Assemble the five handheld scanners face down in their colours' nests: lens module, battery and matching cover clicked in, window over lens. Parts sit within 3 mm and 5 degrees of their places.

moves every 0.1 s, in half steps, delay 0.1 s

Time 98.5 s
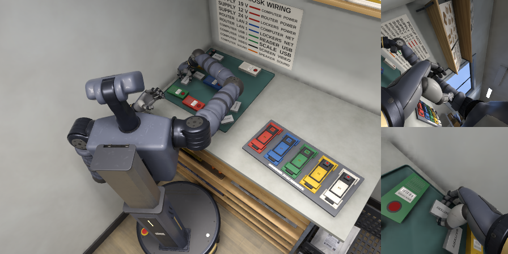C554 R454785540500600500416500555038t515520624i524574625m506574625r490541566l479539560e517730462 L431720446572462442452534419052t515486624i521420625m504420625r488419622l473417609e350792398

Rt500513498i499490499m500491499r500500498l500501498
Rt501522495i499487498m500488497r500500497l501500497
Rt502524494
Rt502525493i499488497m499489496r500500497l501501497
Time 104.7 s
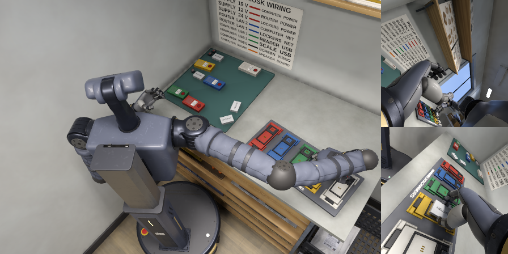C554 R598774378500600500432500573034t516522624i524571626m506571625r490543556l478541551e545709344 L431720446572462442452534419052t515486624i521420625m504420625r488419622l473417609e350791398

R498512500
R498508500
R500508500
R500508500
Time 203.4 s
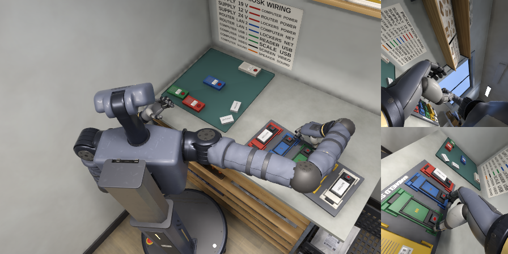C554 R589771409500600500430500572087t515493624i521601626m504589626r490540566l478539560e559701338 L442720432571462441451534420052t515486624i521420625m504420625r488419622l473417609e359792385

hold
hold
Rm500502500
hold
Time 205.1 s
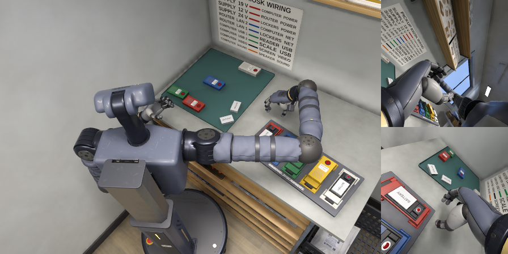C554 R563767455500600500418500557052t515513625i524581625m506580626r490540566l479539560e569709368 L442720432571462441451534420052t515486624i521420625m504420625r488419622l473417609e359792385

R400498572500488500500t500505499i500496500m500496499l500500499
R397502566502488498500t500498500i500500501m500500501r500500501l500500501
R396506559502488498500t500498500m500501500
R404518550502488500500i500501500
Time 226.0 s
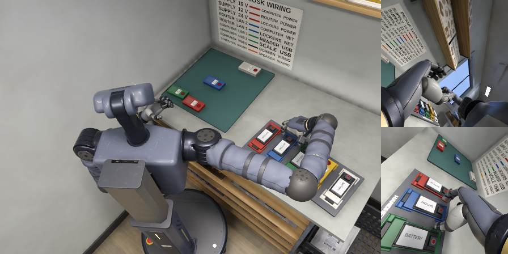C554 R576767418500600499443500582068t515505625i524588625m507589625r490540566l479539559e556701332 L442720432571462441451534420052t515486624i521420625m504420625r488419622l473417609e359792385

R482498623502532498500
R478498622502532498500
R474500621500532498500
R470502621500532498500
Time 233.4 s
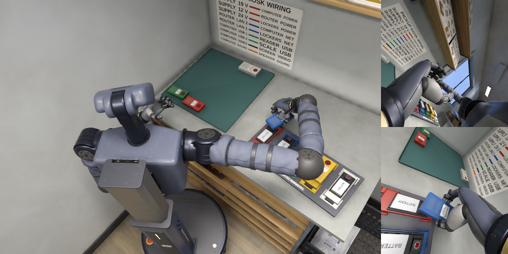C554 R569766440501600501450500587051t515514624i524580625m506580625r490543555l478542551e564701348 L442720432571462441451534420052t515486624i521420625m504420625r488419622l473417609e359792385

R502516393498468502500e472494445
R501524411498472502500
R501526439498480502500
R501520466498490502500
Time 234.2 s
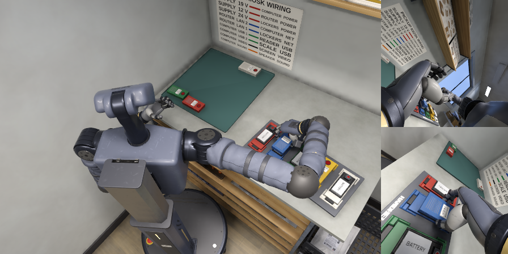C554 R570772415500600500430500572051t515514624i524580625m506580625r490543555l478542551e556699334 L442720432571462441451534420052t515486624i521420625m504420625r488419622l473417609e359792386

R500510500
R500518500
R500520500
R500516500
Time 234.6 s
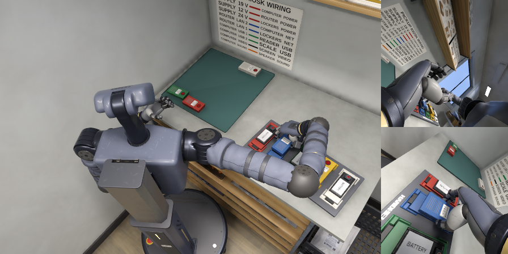C554 R570775415500600500430500572051t515514624i524580625m506580625r490543555l478542551e557700334 L442720432571462441451534420052t515486624i521420625m504420625r488419622l473417609e359792386

R500512500
R498510500
R498510502
R500510502
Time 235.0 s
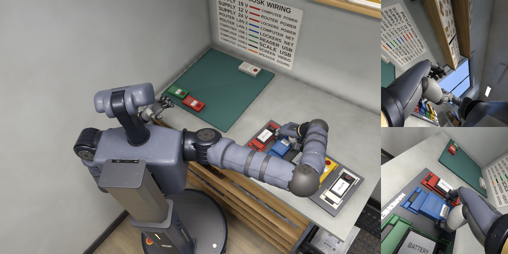C554 R570778415500600500430500572051t515514624i524580625m506580625r490543555l478542551e557700335 L442720432571462441451534420052t515486624i521420625m504420625r488419622l473417609e359792386

R500506500
hold
hold
R500514500t504546484m500477493
R500524500
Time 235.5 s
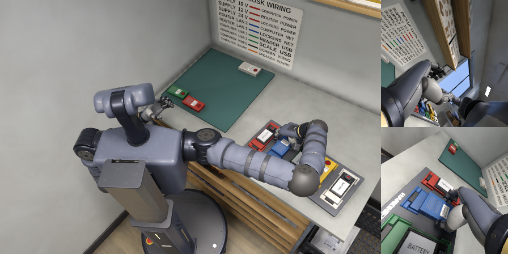C554 R570778415500600500430500572051t515514624i524580625m506580625r490543555l478542551e558700335 L442720432571462441451534420052t515486624i521420625m504420625r488419622l473417609e359792385

R500532498
R500538498
R502538498t505548484
R502536498
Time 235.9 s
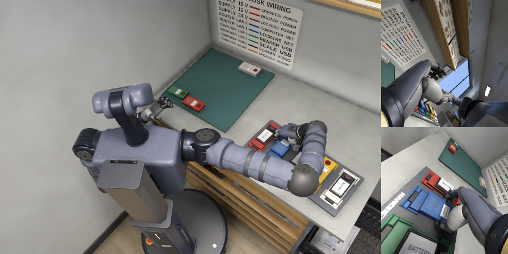C554 R569779415501600501431500572051t514512624i524578624m507578624r490543555l478542551e558701336 L441720431571462441451534420052t515486624i521420625m504420625r488419622l473417609e359792385

hold
R502532498t503538490i498483497m499483496
R502518498t501514499i499494500m499494500
R502502498t500499500i500501500m500501500
R502498498t500498500i500502500m500502500
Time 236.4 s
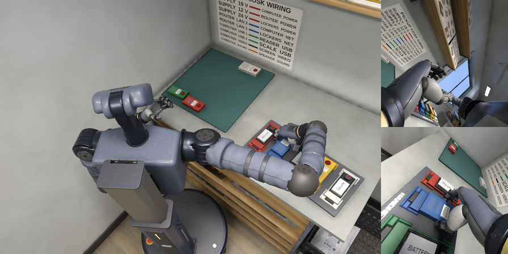C554 R569779415500600501431500572052t514511624i524578625m507578624r490543555l478542551e558701336 L441720431571462441451534420052t515486624i521420625m504420625r488419622l473417609e359792385

R502498498t500497500i500503500m501503500
Rt500497500i500504500m500503500
R500498498t500494500i500509501m500509501r500498504l501499504
Rt500497500i500506501m499507501l500499503
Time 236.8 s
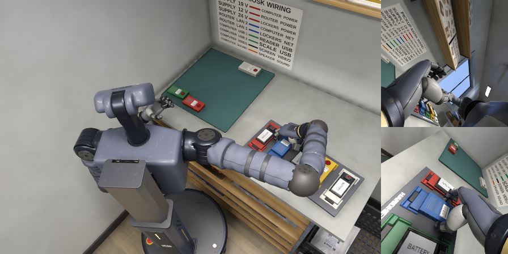C554 R570779415500600500430500572060t515507624i524583625m507582624r490543556l478542551e558701335 L442720432571462441451534420052t515486624i521420625m504420625r488419622l473417609e359792386

Rt500499500i500502500m499503501r500498507l501498506
Rt500502500l500499503
Rr500500502
Rr500500502l500500502
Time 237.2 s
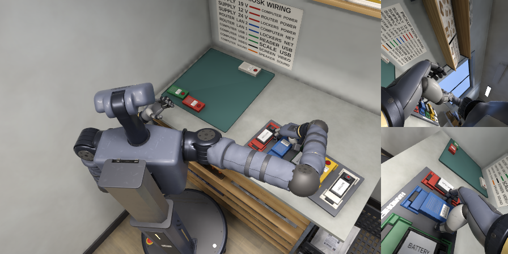C554 R570779415500600500430500572065t515506624i524586625m506587625r490541563l478539557e558700335 L442720432571462441451534420052t515486624i521420625m504420625r488419622l473417609e359792386

Rr500500502
R500496502
R498474502r500500502l501500502
R495452505500502500500t500499500i500502500m500502500
R491446521500506500500r500499501
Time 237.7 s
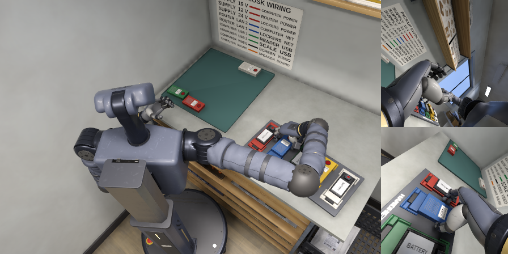C554 R570775415500600500430500572065t515506624i524586625m506587625r490541565l479539559e557700335 L442720432571462441451534420052t515486624i521420625m504420625r488419622l473417609e359792386

R482452542500510500500r500499501
R470472566500516500500
R461492587500522500500
R455500600500526500500
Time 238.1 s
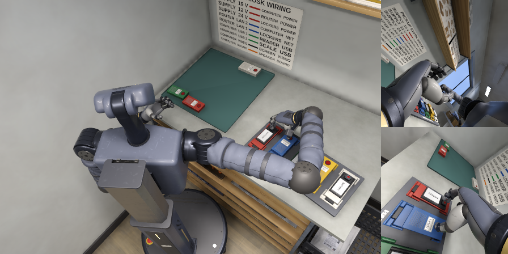C554 R565767426500600500438500578068t515506624i524588625m506589625r490540566l479539560e558698336 L442720432571462441451534420052t515486624i521420625m504420625r488419622l473417609e359792386

R450500606500526500500
R444500607500528500500
R442500607502528500500
R438500606502528500500
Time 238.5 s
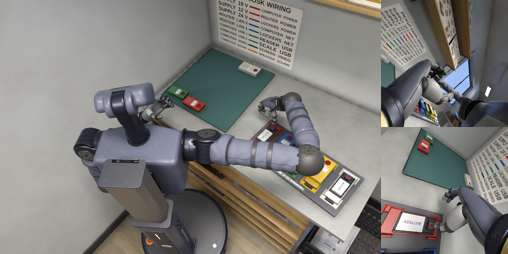C554 R552767452500600499457500590068t515505624i524588625m506589625r490540566l479539560e566701355 L442720432571462441451534420052t515486624i521420625m504420625r488419622l473417609e359792385

R434500603500528498500
R429500599500528498500
R425500596502528498500
R420500591502530498500
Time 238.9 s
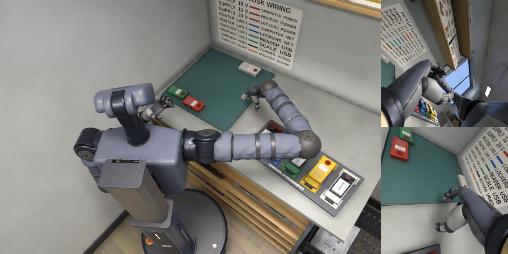C554 R537767474500600499477501597068t515505624i524588625m506589625r490540566l479539560e570713376 L442720432571462441451534420052t515486624i521420625m504420625r488419622l473417609e359792385

R414498586502530498500e487558617
R409498582502528498500e476550620
R404498575500528498500
R399500566500528500500
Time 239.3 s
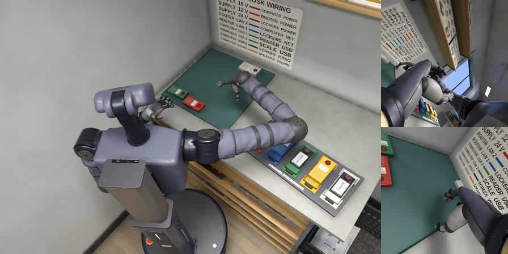C554 R520767490500600500496500600068t515505624i524588625m506589625r490540566l479539560e567722395 L442720432571462441451534420052t515486624i521420625m504420625r488419622l473417609e359792385

R396500561500528500500
R391500553500528498500
R388500548500528498500
R387500542502528500500e410514602
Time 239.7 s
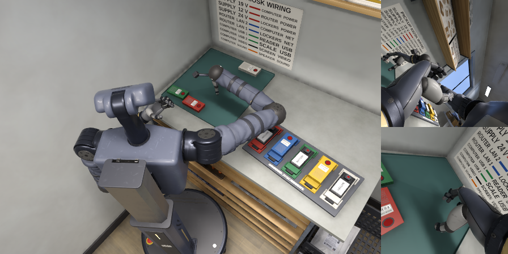C554 R494767504500600499520501598068t515505624i524588625m506589625r490540566l479539560e549732428 L442720432571462441451534420052t515486624i521420625m504420625r488419622l473417609e359792386

R385500538502528500500
R384498533500528498500
R382500529500528498500
R383504525500526500500e379502565
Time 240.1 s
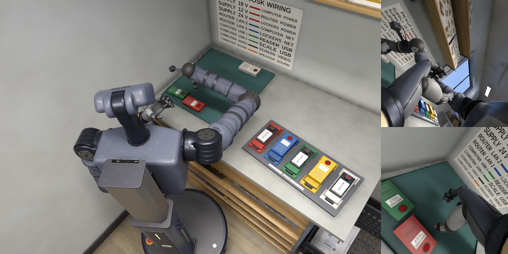C554 R472767511500600500538500593068t515505624i524588625m506589625r490540566l479539560e532734443 L442720432571462441451534420052t515486624i521420625m504420625r488419622l473417609e359792385

R385512523500526500500e379500551
R400528520502522500500e390506534
R419544514502518500500e410512519
R448544508500512500500e438516507
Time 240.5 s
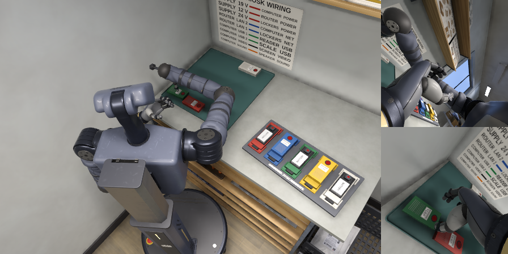C554 R448771516500600500554500584068t515505624i524588625m506589625r490540566l479539560e507735454 L442720432571462441451534420052t515486624i521420625m504420625r488419622l473417609e359792385

R471534506500508500500
R488518502
R496506499
hold
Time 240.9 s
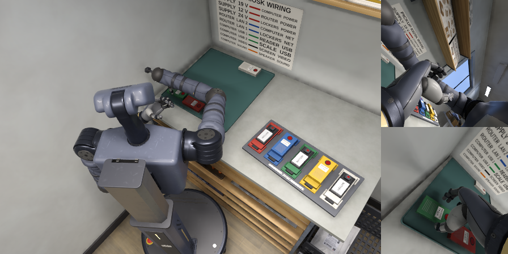C554 R442777517500600500559500581068t515505624i524588625m506589625r490540566l479539560e497737455 L442720432571462441451534420052t515486624i521420625m504420625r488419622l473417609e359792385

hold
hold
R498508500
R498518502
R498526502
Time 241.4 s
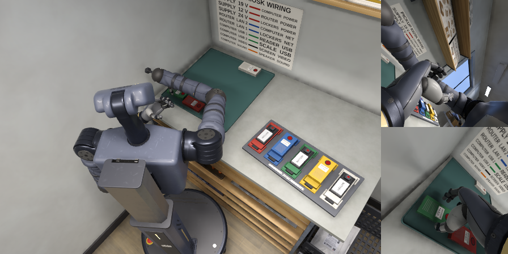C554 R442779517500600500558500581068t515505624i524588625m506589625r490540566l479539560e496738455 L442720432571462441451534420052t515486624i521420625m504420625r488419622l473417609e359792385

R500526502
R500524500
R500520498
hold
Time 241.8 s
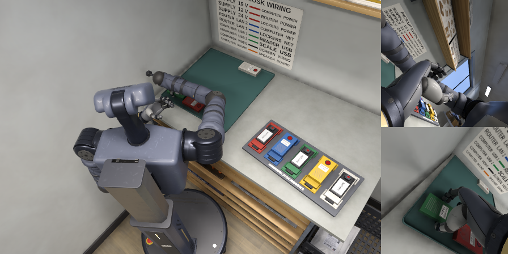C554 R442784517500600500558500581068t515505624i524588625m506589625r490540566l479539560e496741454 L442720432571462441451534420052t515486624i521420625m504420625r488419622l473417609e359792385

R500502500
Rt500505500i500495500m500496500
Rt500513500i500487500m500488500
Rt500513500i500487500m500488500
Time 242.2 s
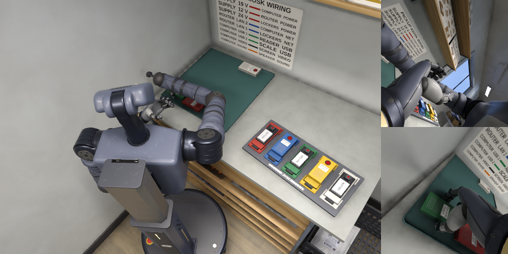C554 R442785517500600500558500581063t515508624i524586625m506587625r490540566l479539560e496741454 L442720432571462441451534420052t515486624i521420625m504420625r488419622l473417609e359792385

Rt500506500i500497500m500492500
Rt501516498i499494499m500496498r500500498l500500499
Rt503534492i498486498m500488496r500500497l500500497
Rt505547485i498478496m499481494
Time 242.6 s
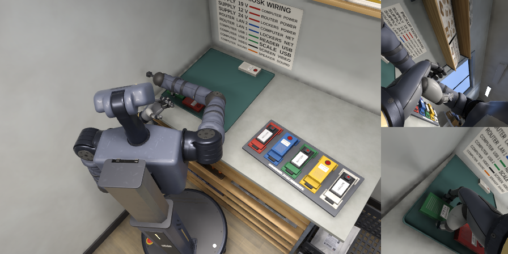C554 R442785517500600500558500581053t515512624i524581625m506581625r490540565l479539559e496741454 L442720432571462441451534420052t515486624i521420625m504420625r488419622l473417609e359792385

Rt504544486i498477496m499480494r500500497
Rt505546484i498473494m499476493r500500497l501501498
Rl501501498
Rr500500497l501501498
R500496500r500500497l500500498
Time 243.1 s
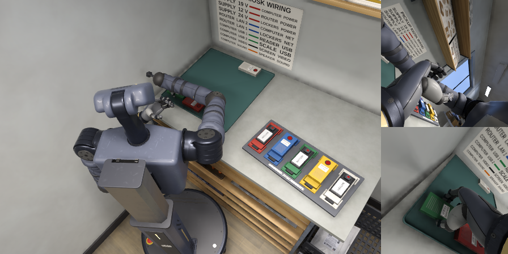C554 R442785517500600500558500581051t515514624i524581625m506581625r490540561l479540555e496741454 L442720432571462441451534420052t515486624i521420625m504420625r488419622l473417609e359792385

R500480500
R502458500r500501497l500500498
R515438496500496500500
R529426492500494500500e540466506
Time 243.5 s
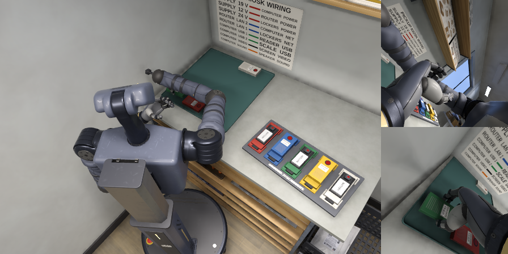C554 R442778517500600500558500581051t515514624i524580625m506581625r491540558l479540553e496739454 L442720432571462441451534420052t515486624i521420625m504420625r488419622l473417609e359792385

R555436486500490500500r499501499l500501499e563470499
R576460479500484500500e587484485
R597482474500480500500
R610494470498478500500r500502499l500501499
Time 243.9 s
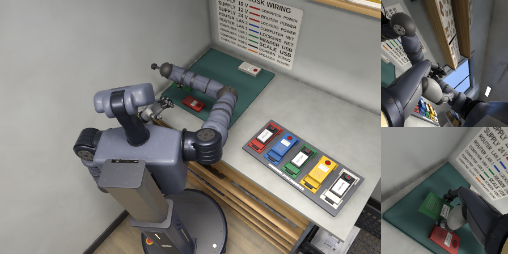C554 R456767514500600501550499587051t515514624i524580625m506581625r490541557l478541552e510734453 L442720432571462441451534420052t515486624i521420625m504420625r488419622l473417609e359792386

R616500467498476500500
R614500464500476500500e620494425
R615500460500476500500
R613498458500476500500
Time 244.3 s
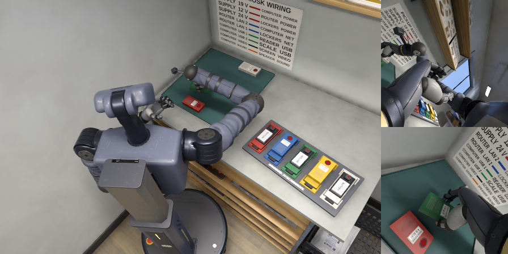C554 R481767506500600501533499594051t515514624i524580625m506581625r490543556l478542551e536734440 L442720432571462441451534420052t515486624i521420625m504420625r488419622l473417609e359792386

R612500454498476500500
R610500452498476500500
R609500447500476502500
R606500443500476502500
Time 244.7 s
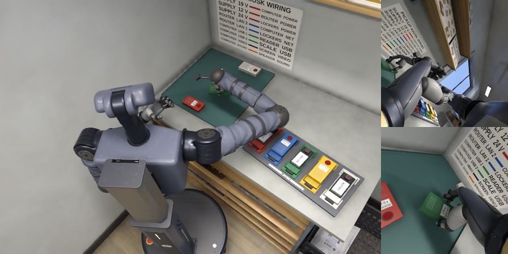C554 R505767496500600500515500599051t515514624i524580625m506581625r490543556l478542551e557731418 L442720432571462441451534420052t515486624i521420625m504420625r488419622l473417609e359792386

R604500437500476500500
R601498432500476500500
R598498428500476500500
R594498425500476500500
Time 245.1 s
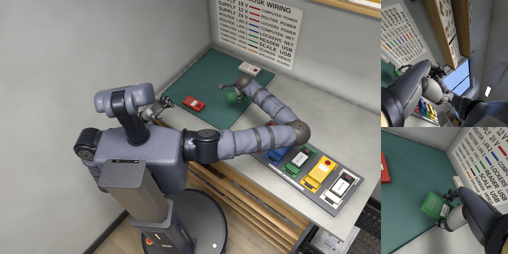C554 R528767481500600500497500600051t515514624i524580625m506581625r490543556l478542551e568721390 L442720432571462441451534420052t515486624i521420625m504420625r488419622l473417609e359792386

R589500420498474500500
R585500416498474500500e493438398
R582500411500476500500
R577500406500476502500
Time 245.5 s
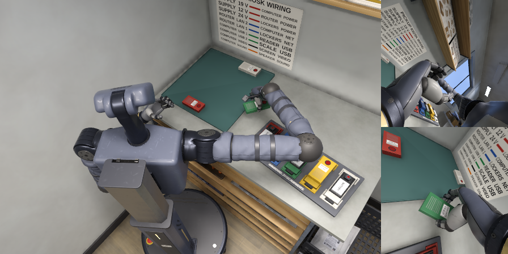C554 R549767461500600500476500597051t515514624i524580625m506581625r490543556l478542551e568703361 L442720432571462441451534420052t515486624i521420625m504420625r488419622l473417609e359792385

R573500402500476502500
R569498401500474500500
R564500398498474500500
R560500398498474500500
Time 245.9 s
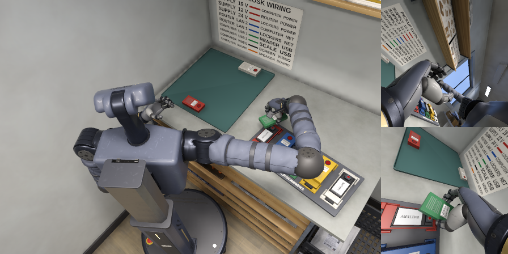C554 R563767442500600500461500592051t515514624i524580625m506581625r490543556l478542551e563697347 L442720432571462441451534420052t515486624i521420625m504420625r488419622l473417609e359792385

R558500395500474500500
R558500395500474500500
R556502395498474500500
R552506396498476500500
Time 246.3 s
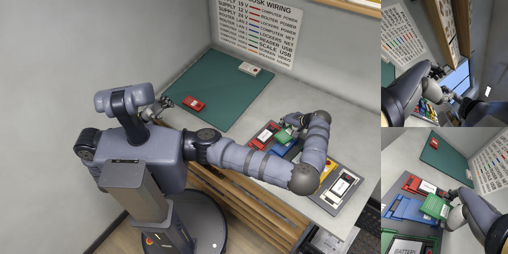C554 R577767416500600501443499582051t515514624i524580625m506581625r490543556l478542551e556698333 L442720432571462441451534420052t515486624i521420625m504420625r488419622l473417609e359792385

R544516409498478500500
R535524426498482500500
R523524451498488500500
R514518472498492500500
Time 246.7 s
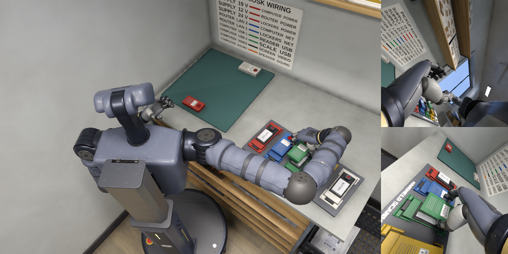C554 R585770400500600501433499575051t515514624i524580625m506581625r490543556l478542551e554700329 L442720432571462441451534420052t515486624i521420625m504420625r488419622l473417609e359792385

R506508489
hold
R498500500498500500500
hold
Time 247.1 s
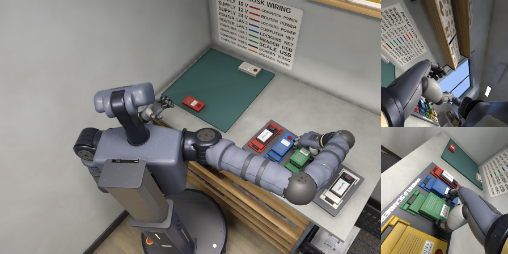C554 R586772398500600500432500573051t515514624i524580625m506581625r490543556l478542551e554700329 L442720432571462441451534420052t515486624i521420625m504420625r488419622l473417609e359792385

hold
hold
R500510500
R500520500
R500520502
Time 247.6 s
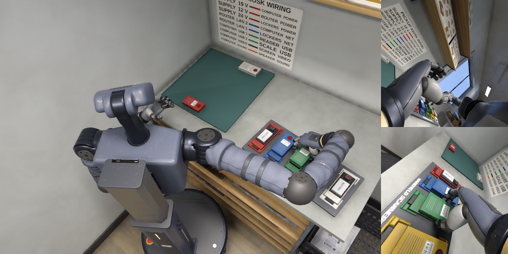C554 R586774398500600500432500573051t515514624i524580625m506581625r490543556l478542551e554701330 L442720432571462441451534420052t515486624i521420625m504420625r488419622l473417609e359792385

R498516500
R498512500
R500510500
R500510500
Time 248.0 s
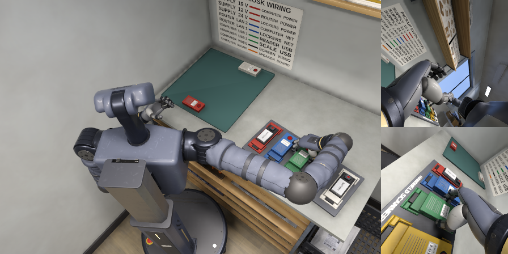C554 R586777398500600500432500573051t515514624i524580625m506581625r490543556l478542551e554702330 L442720432571462441451534420052t515486624i521420625m504420625r488419622l473417609e359792385

R500510500
hold
hold
hold
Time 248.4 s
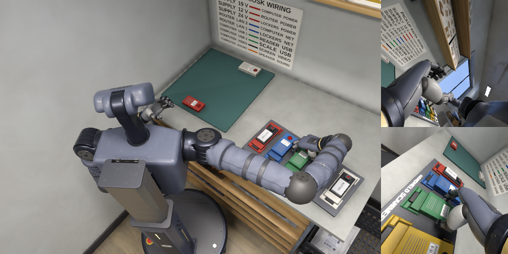C554 R586778398500600500432500573051t515514624i524580625m506581625r490543556l478542551e555702330 L442720432571462441451534420052t515486624i521420625m504420625r488419622l473417609e359792385

R500514500
R500524500
R500532498t505547483m500478494
R500538498
R502538498i497476495
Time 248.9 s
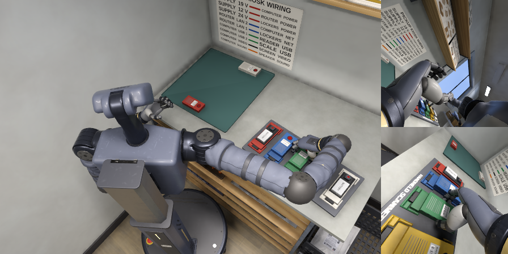C554 R585779398501600501432500573051t515513624i524579625m506580624r490543556l478542551e555703331 L441720431571462441451534420052t515486624i521420625m504420625r488419622l473417609e359792385

hold
hold
R502532498t503538490i498482497m499484496
R502518498t501513499i500494500m500494500
R503502496t500499500i500501500m500501500
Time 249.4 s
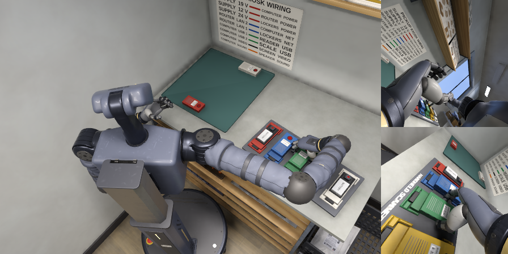C554 R585779398501600501432500573051t514512624i524579624m507579624r490543556l478542551e555703331 L441720431571462441451534420052t515486624i521420625m504420625r488419622l473417609e359792385

R502500498t500498500i500502500m500502500
R502500498t500497500i500503500m500503500
R500498498t500497500i500503500m500503500
R500498498t500493500i500508501m500509501r500498504l501498502
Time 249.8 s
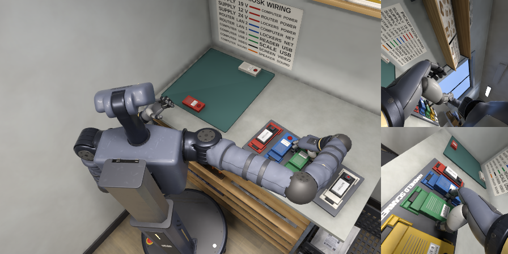C554 R586779398500600500432500573057t515510624i524582625m507582624r490543556l478542551e555703330 L442720432571462441451534420052t515486624i521420625m504420625r488419622l473417609e359792385

R500498498t500496500i500506501m500507501r500499504l500499503
Rt500498500i500502500m500503501r500498507l500499504
R500500502t500501500m500498500l500499503
R500500502t500502500r500500504l501497504
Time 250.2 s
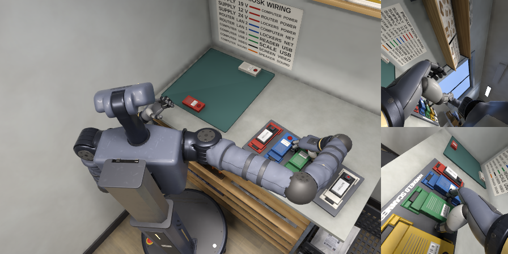C554 R586779398500600500432500573069t515505624i524588626m507589625r490541560l478541554e555702330 L442720432571462441451534420052t515486624i521420625m504420625r488419622l473417609e359792385

Rr500500502l501498503
Rr500500502l501500504
Rl500500502
Rr500500502
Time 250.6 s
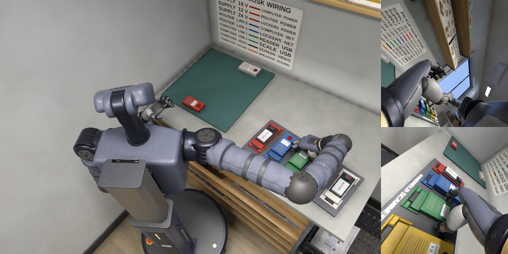C554 R586779398500600500432500573065t515506624i524587625m507587625r490541565l479539559e555702330 L442720432571462441451534420052t515486624i521420625m504420625r488419622l473417609e359792385

R498486500
R499460504500502500500
R500446516500504500500t500499500i500501500m499501500
R499446536500506500500
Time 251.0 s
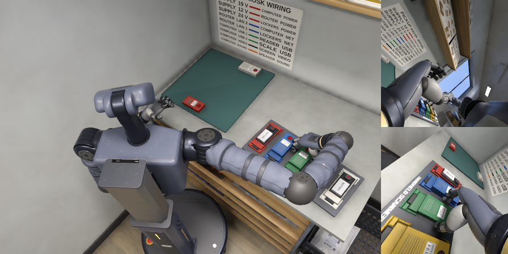C554 R586772399500600500433500574065t515506624i524587625m507587625r490541566l479539559e554701330 L442720432571462441451534420052t515486624i521420625m504420625r488419622l473417609e359792385

R501462563500512500500
R501484589500518500500
R500498609500522502500
R500500619500524500500
